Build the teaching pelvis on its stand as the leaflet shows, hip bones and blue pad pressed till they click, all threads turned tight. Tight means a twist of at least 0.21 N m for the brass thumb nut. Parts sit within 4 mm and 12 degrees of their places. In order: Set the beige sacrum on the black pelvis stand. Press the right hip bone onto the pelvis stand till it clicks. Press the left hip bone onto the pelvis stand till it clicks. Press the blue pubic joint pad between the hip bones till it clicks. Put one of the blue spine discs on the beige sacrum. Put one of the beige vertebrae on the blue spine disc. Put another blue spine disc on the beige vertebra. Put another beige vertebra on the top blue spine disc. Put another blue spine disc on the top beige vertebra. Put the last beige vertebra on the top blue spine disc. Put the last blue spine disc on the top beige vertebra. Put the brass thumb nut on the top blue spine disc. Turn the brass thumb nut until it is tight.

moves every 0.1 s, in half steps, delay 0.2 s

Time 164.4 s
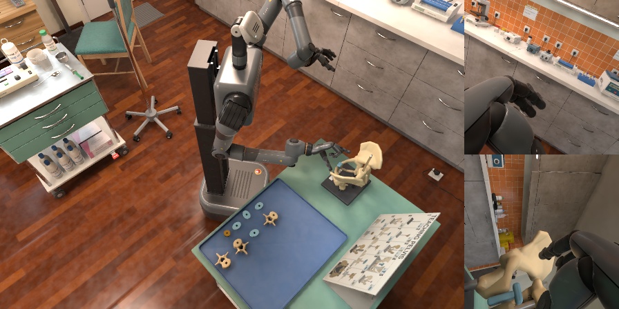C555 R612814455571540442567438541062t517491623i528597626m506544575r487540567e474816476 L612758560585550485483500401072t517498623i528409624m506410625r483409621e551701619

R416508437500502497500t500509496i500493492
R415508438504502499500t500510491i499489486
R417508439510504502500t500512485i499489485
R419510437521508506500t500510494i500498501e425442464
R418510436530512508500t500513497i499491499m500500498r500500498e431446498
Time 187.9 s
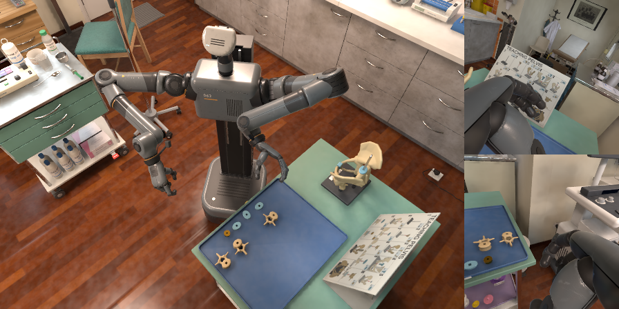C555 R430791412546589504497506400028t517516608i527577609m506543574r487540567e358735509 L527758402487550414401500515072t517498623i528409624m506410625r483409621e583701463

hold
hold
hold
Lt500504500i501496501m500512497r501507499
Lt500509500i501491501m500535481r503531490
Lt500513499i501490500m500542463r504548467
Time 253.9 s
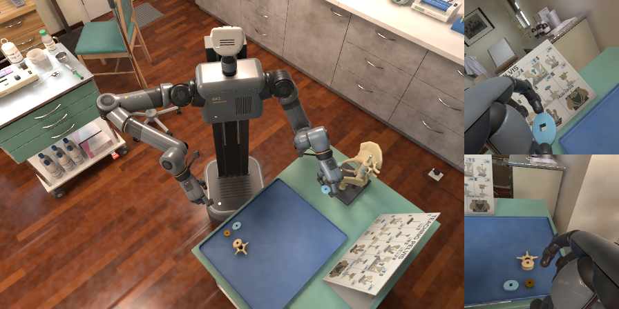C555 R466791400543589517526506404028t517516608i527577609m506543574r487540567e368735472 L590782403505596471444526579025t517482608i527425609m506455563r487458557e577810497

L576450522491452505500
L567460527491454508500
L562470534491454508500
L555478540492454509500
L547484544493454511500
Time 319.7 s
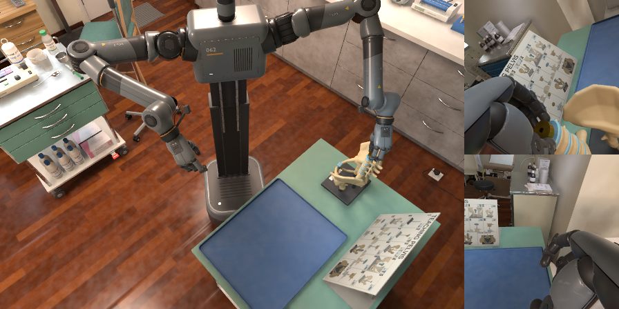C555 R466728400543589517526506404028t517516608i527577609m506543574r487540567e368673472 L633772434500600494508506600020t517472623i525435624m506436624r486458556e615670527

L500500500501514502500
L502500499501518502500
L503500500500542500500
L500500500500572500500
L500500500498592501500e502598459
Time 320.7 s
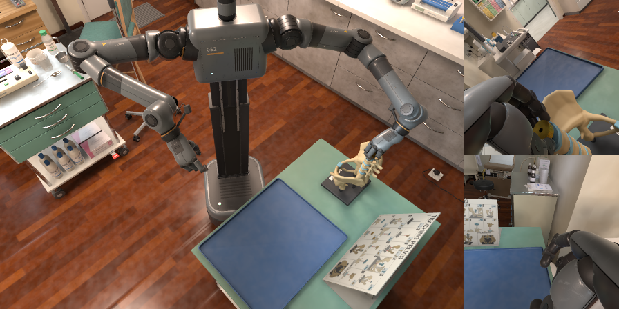C555 R466728400543589517526506404028t517516608i527577609m506543574r487540567e368673472 L634772434497600496595504531020t516471623i525435624m506435625r486458556e615703513

L499496498502612499500e483504402
L499496498502614499500e487480419
L499496498503592497500e494472445
L498496501503548497500
L498496501
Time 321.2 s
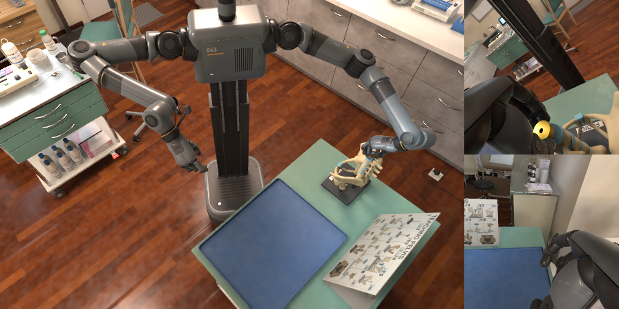C555 R466729400543589517526506404028t517516608i527577609m506543574r487540567e368673472 L634772434497600500577502437020t517472623i525435624m506435625r486458556e612702490

hold
hold
Lt500494499i500502499m500503499
L498496501500500500500t500499500i500501500m500501500
Lt500501500i500499500m500499500
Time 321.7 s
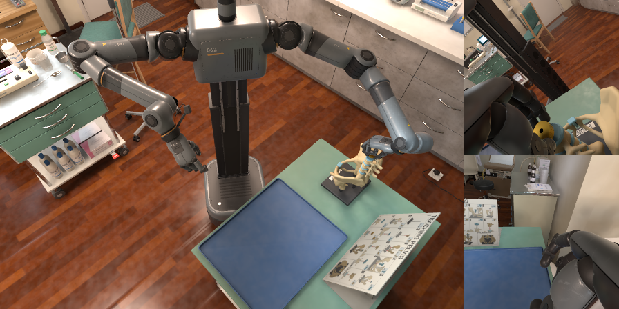C555 R466728400543589517526506404028t517516608i527577609m506543574r487540567e368673472 L634772434497600500573502432021t517472623i525435624m506435625r486458556e612702489

Lt500501500i500498500m500498500
Lt500502500i500497500m500497500
Lt500502500i500497500m500497500
Lt500505500i500496500m500494500r500501503
Lt500504500i500496500r500502506
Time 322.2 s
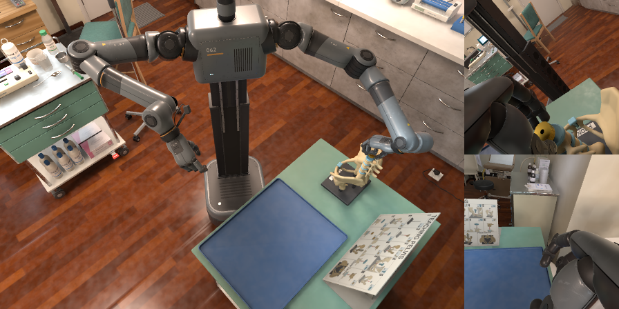C555 R466728400543589517526506404028t517516608i527577609m506543574r487540567e368673472 L634772434497600500573502432027t517475624i525432624m506432625r486458556e612701489

Lr500502508
Lr500501506
Lr500500504
Lr500500503
hold
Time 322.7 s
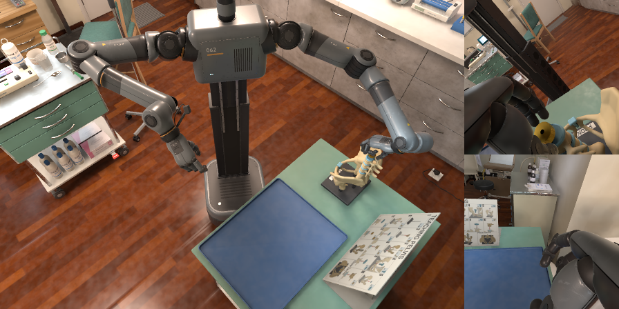C555 R466729400543589517526506404028t517516608i527577609m506543574r487540567e368673472 L634772434497600500573502432035t517479623i526428624m506427625r487460564e612701489

hold
L499502498500456500500
L500502497500412500500
L503502500500396500500
L501502504500396500500e523472572
L499500506500394500500
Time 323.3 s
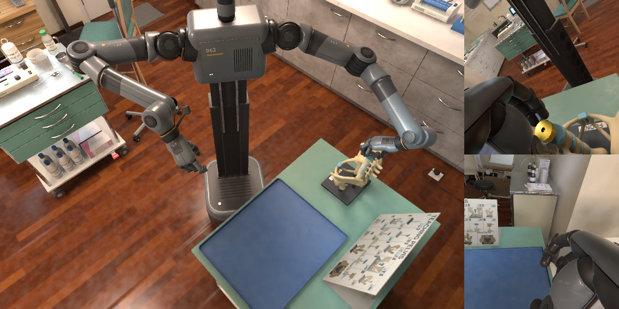C555 R466729400543589517526506404028t517516608i527577609m506543574r487540567e368673472 L634772433497600499597503477035t517479623i526428624m506427625r487460567e614701496

L498496504498400501500
L496496501498424501500
L497498500498454501500
L500500497498478501500
L500502497
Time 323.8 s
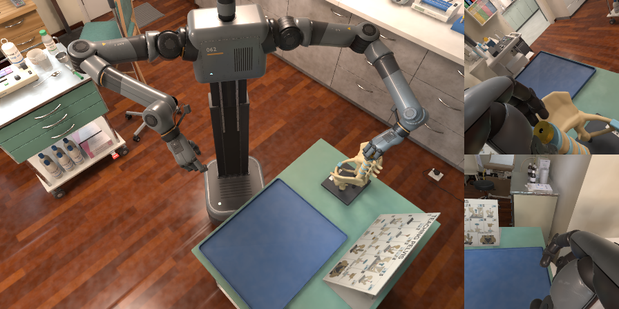C555 R466728400543589517526506404028t517516608i527577609m506543574r487540567e368673472 L634772434497600497587504550035t517479623i526428624m506427625r487460567e618689514

hold
hold
L503500503500456500500e501456520
L503498503500412500500
L498496504500398500500
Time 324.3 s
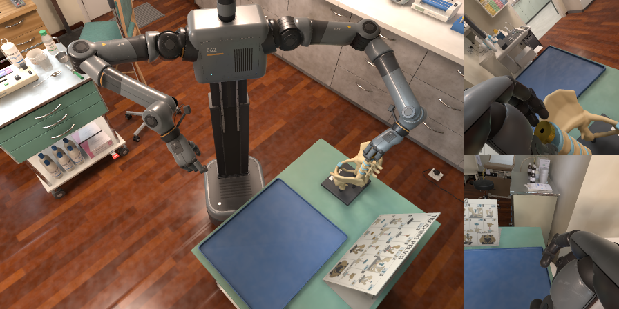C555 R466729400543589517526506404028t517516608i527577609m506543574r487540567e368673472 L634772433497600496578505563035t517479623i526428624m506427625r487460567e618685516

L494498502500398500500
L496500501500412500500
L500502500500430500500
L504502499500438500500
L502500499500448500500
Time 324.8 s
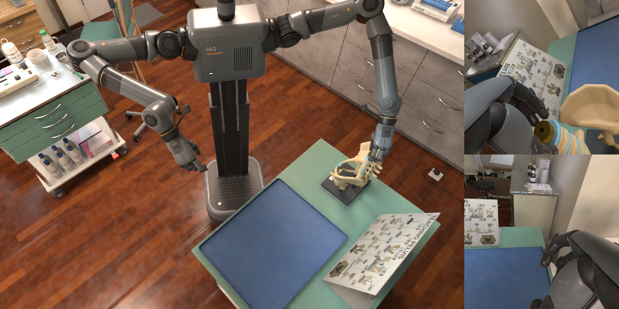C555 R465729400543589517526506404028t517516608i527577609m506543574r487540567e368673472 L634772434499600495505505600035t517479623i526428624m506427625r487460567e614660515

L494500499500458500500
L494500499500472500500e469468435
hold
hold
hold
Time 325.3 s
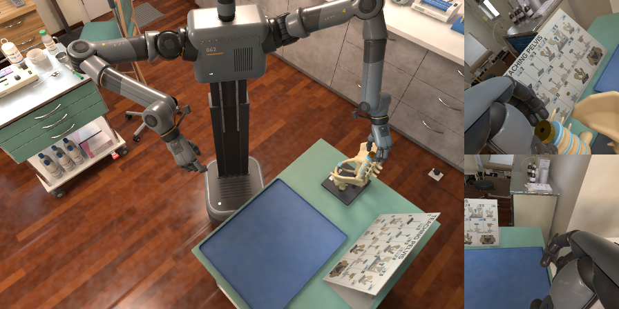C555 R465729400543589517526506404028t517516608i527577609m506543574r487540567e368673472 L633772434500600495472505596035t517479623i526428624m506427625r487460567e607650500

hold
hold
L499500498500500497500t500498500i500501500m500503500
Lt500495500i500504500m500506500
L497498500
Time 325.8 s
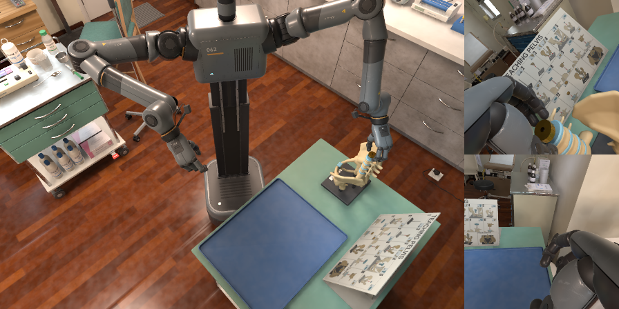C555 R466728400543589517526506404028t517516608i527577609m506543574r487540567e368673472 L634772434501600495472505596035t517479623i526428624m506428625r487460567e606649499

Lt500496500i500504500m500506499
L501500502t500496500i500504500m500506499
Lt500496500i500504500m500505500
L501500502500508500500t500501500i500504500m500499500
L500500500500516500500t500499500i500501500m500501500
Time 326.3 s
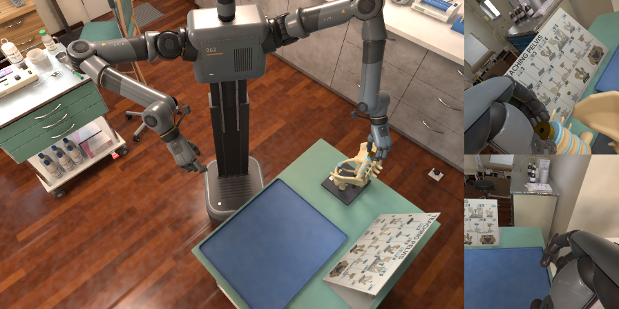C555 R466728400543589517526506404028t517516608i527577609m506543574r487540567e368673472 L633772434501600495473505596023t517473624i525433625m506435625r487460567e606649499

L501500502500522500500t500493498i500502499m500503498r500500499
L503500503500522500500t501489497i500503499m500506498r500500497
L501500502500522500500t500492498m500504498
L504500502500522500500t500492498i500505499m500505498r500500497
L501500502500522500500t499491498m500506498r500500497
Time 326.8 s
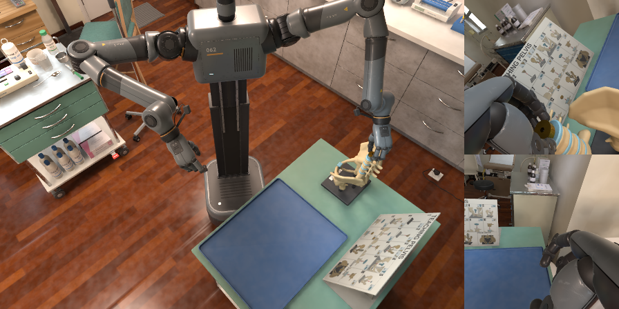C555 R466729400543589517526506404028t517516608i527577609m506543574r487540567e368673472 L634772434501600495490505599021t518472623i525433625m506435625r487460564e611655510

L500502500500522500500t499490498i499507498r500500497
L499502498500524500500r500500497
L497500500498524501500r500500497
L500500500500522503500t501489497
L500500500501528502500r500499498
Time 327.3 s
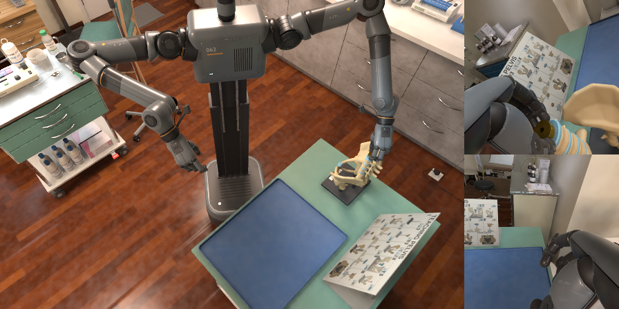C555 R466728400543589517526506404028t517516608i527577609m506543574r487540567e368673472 L634772434500600495512505599020t516472623i525434624m506436624r487460560e614661516

L499500498500560500500
L500500497500592500500
L502500499500608500500r500499499
L503500500500612500500
L502500499500610500500
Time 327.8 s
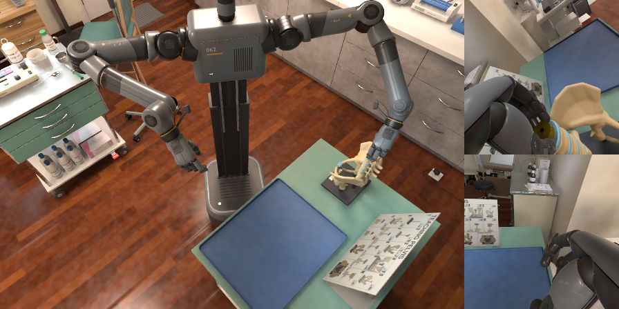C555 R466728400543589517526506404028t517516608i527577609m506543574r487540567e368673472 L634772434498600496561505579020t516472623i525435624m506436624r487459558e617672516

L502500499502610499500
L502500499502612499500e483558402
L502498499502604499500
L500498497503566497500
hold
